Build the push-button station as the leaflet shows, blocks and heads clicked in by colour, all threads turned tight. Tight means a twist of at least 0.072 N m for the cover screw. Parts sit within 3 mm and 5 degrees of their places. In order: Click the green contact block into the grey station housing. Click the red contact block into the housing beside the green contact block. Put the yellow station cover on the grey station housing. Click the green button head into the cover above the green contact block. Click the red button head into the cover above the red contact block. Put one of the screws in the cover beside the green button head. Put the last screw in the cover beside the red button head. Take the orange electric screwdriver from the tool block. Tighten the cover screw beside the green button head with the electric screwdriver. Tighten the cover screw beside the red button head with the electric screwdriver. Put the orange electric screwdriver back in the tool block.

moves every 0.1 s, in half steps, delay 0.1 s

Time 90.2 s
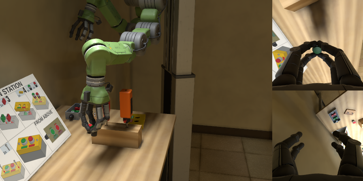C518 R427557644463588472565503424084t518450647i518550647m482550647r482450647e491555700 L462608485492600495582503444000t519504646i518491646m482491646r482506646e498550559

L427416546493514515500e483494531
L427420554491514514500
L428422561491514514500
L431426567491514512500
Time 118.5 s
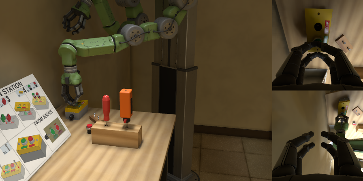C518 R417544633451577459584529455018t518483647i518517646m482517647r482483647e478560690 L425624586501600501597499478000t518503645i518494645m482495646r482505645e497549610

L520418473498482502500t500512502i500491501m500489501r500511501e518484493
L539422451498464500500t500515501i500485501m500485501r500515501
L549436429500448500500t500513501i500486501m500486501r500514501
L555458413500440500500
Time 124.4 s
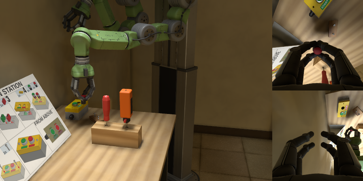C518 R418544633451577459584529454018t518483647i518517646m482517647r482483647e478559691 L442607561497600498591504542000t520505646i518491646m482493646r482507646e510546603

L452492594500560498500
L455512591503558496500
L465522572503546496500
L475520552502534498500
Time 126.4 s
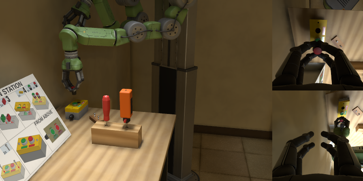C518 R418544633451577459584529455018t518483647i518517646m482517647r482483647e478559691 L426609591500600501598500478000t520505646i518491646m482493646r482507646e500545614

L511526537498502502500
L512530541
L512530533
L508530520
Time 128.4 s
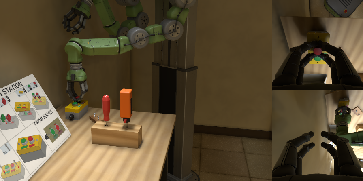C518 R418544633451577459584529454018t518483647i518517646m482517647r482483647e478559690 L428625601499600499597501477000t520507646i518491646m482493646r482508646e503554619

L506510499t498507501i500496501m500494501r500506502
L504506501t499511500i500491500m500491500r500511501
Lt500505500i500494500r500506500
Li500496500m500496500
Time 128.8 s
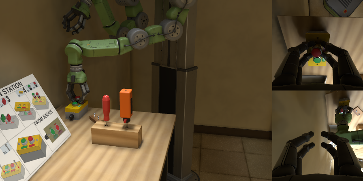C518 R417544633451577459584529455018t518483647i518517646m482517647r482483647e478559690 L429627600500600500597500477016t518517647i518485647m482484647r482516647e503554619

L504494501t501500500m500499500
L502480500t501499500
L500464500r500499500
L502456500t500499500
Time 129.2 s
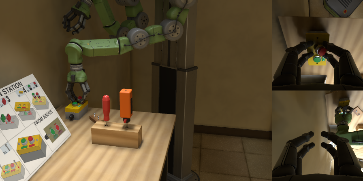C518 R418544633451577459584529454018t518483647i518517646m482517647r482483647e478559691 L429626601500600500597500477023t518520647i518481647m482481647r482520647e504554619

L502458500t500497500i500503500m500503500r500497500
L503474505t500495500i500505500m500506500r500495500
L504492509500500498500t500495500i500505500r500495500
L506500509t500495500i500506500m500506500r500495500
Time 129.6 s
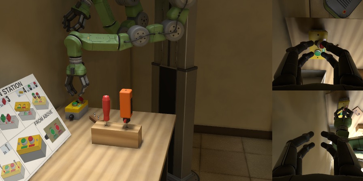C518 R418544633451577459584529455018t518483647i518517646m482517647r482483647e478559691 L428618601499600500597501477018t519517647i518483647m482483647r482517647e504551619

L504500509t500495500i500506500m500506500r500495500
L504500511t500495500i500506500m500506500r500495500
L504500511t500495500i500506500m500506500r500495500
L506500509t500495500i500506500m500506500r500495500
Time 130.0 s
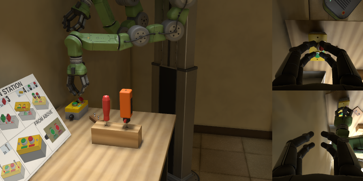C518 R417544633451577459584529455018t518483647i518517646m482517647r482483647e478559690 L429618603500600500597499477005t519511647i518489647m482490647r482512647e504551620

L506500509t500495500i500505500r500495500
Lt500498499i500503499m500503499r500498499
L502498502t500494497i500508496m500508496r500492496
Lt500495498i500508497m500507497r500493497
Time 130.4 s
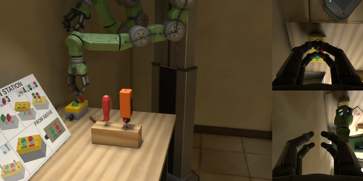C518 R418544633451577459584529454018t518483647i518517646m482517647r482483647e478559691 L430618605500600500597500477000t519507647i518493648m482494647r482508647e505552621

hold
L504500501502498502500i500506498e502510498
L506496499507488506500t500501499i500500498m500500499r500500499
L509494496514474511500t500512500i500489499m500488500r500511500
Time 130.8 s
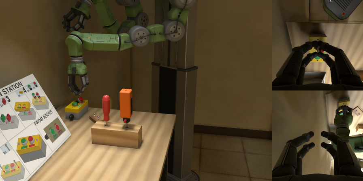C518 R417544633451577459584529455018t518483647i518517646m482517647r482483647e478560690 L429618605500600500597500477000t519506647i518494647m482495647r482507647e505552621

L507490493521460519500t500518500i500482500m500481500r500518500
L510492492524452521500t500517500i500482500m500481500
L512492492526450522500m500488500
L513494495526450522500r500505500
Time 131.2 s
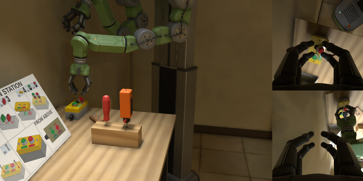C518 R417544633451577459584529455018t518483647i518517646m482517647r482483647e478560690 L430617604486598512599513506026t519522647i518480647m482480647r482521647e513555618

L511496494526450522500i500498500
L511498494528448522500
L512502492528448524500
L514506493526450524500
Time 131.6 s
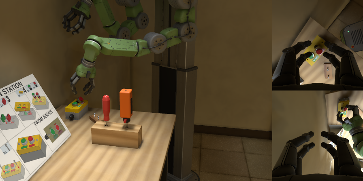C518 R418544633451577459584529455018t518483647i518517646m482517647r482483647e478560690 L432616603464590522586523546035t519526647i518475646m482475647r482526647e526560619

L516508493526450522500
L513510495526452522500
L511508494521460519500
L509506498514470513500
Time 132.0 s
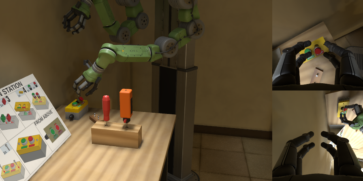C518 R418544633451577459584529455018t518483647i518517646m482517647r482483647e478560690 L434617601441578521557522579035t519526647i518475646m482475647r482526647e540566623

L504504499509480508500
L504504499505488505500
L502500500503494505500
L502500500
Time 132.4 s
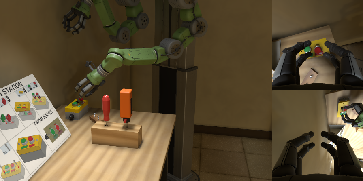C518 R418544633451577459584529455018t518483647i518517646m482517647r482483647e478560690 L434618600432572516541519589035t519526647i518475646m482475647r482526647e545568625

L502500500
L502500500500500500500
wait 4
L502498502
hold
L502500502
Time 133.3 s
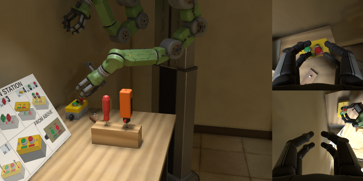C518 R418544633451577459584529455018t518483647i518517646m482517647r482483647e478560690 L434618600432571516540518590035t519526647i518475646m482475647r482526647e546568625

hold
hold
L495504503
L491510504500498502500
L487514505
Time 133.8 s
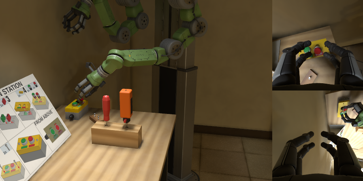C518 R418544633451577459584529455018t518483647i518517646m482517647r482483647e478560690 L433619601431571516540519590035t519526647i518475646m482475647r482526647e545569625

L484516507
L487514505
L491512504
L493506503
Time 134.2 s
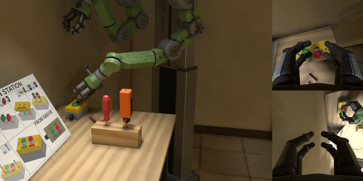C518 R418544633451577459584529455018t518483647i518517646m482517647r482483647e478560690 L430623601431571516539519590035t519526647i518475646m482475647r482526647e543570625

L498506502
hold
hold
Lt500497500i500502500m500503500r500498500
Lt500495500i500504500m500505500r500496500
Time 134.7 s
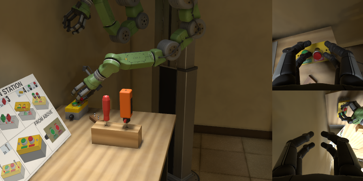C518 R418544633451577459584529455018t518483647i518517646m482517647r482483647e478560690 L429623602431571516539519590035t519526647i518475646m482475647r482525646e542570624

Li500504500m500505500
Lt500495500i500504500m500505500r500496500
Lt500496500i500504500m500501500r500496501
Lt500499500i500501500m500501499r500501500
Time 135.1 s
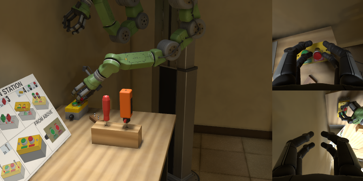C518 R418544633451577459584529455018t518483647i518517646m482517647r482483647e478560690 L429624602431571516539519590026t519521647i518478646m482479647r482522646e542570624

Lt500498499i500504499m500506498r500496499
Lt500495498i500508497m500512496r500491497
Lt500492497i500511496m500515495r500487496
hold
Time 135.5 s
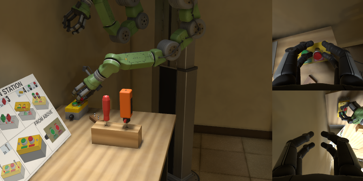C518 R418544633451577459584529455018t518483647i518517646m482517647r482483647e478560690 L429624602431571515539519590018t519517646i518483645m482480646r482521646e542570624

hold
Lt500499500
hold
hold
L506494501t500507503i500491505m500502501r500497501
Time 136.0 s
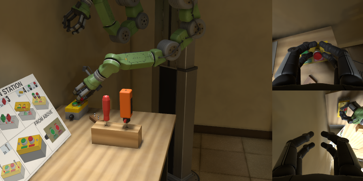C518 R418544633451577459584529455018t518483647i518517646m482517647r482483647e478560690 L429624602431571515539519590004t519511644i518491642m482480646r482521646e542570624

L510490500i500491505r500496501
L515484499i500492503m500503500
L515480497499502496500m500505499r500494499
L506478499494508480500i500499500
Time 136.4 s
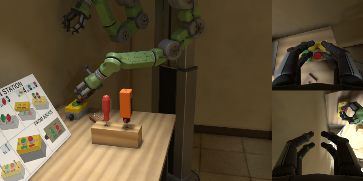C518 R418544633451577459584529455018t518483647i518517646m482517647r482483647e478560690 L431622601431571515539519590018t519517647i518483647m482479648r482521648e544569625

L497480504486512467500m500506498r500493498
L487484505484514460500m500507498
L482494507484514458500r500492498
L480498506484514458500m500508498
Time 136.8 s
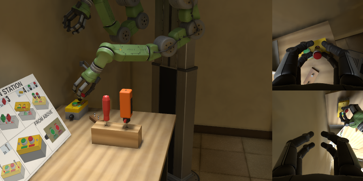C518 R418544633451577459584529454018t518483647i518517646m482517647r482483647e478560690 L431619602449585514550517585019t519518647i518482647m482479648r482520648e535564622

L482498509484516458500r500492497
L482498509484516458500m500509497r500491497
L482498509486514460500m500510497
L486496507488512469500r500491497
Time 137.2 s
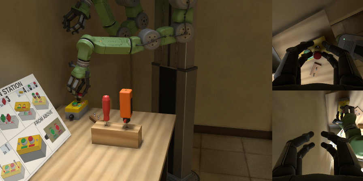C518 R418544633451577459584529454018t518483647i518517646m482517647r482483647e478560690 L427619603479598507564508577019t519518647i518482647m482479648r482520647e515554620

L491496504490508478500m500511497r500490497
Re498498500 L495496505493506486500m500511496r500490496e461488500
L497496504496504491500m500512496r500489496
hold
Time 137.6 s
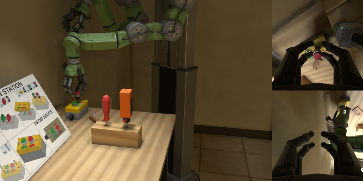C518 R417544633451577459584529454018t518483647i518517646m482517647r482483647e478559690 L425619604499600500570501572019t519518647i518482647m482479647r482520647e501547620

Lm500512496r500488496
L502498498500500500500m500513496
L502498500
Lm500514495r500487495
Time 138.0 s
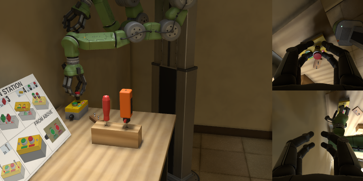C518 R418544633451577459584529454018t518483647i518517646m482517647r482483647e478559690 L425619604501600499570500571019t519518647i518482647m482480647r482520647e500546620

hold
Lm500515495r500486495
hold
L502500498m500516495
L504504499500500498500m500516494r500485495
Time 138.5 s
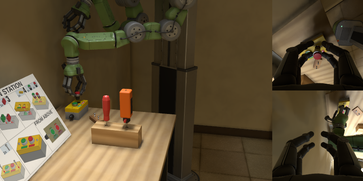C518 R418544633451577459584529454018t518483647i518517646m482517647r482483647e478559690 L425619604501600499570500571019t519518647i518482647m482480647r482520647e500546620

L504506499
L504510499498500498500m500517494r500484495
L504510499
L504506501
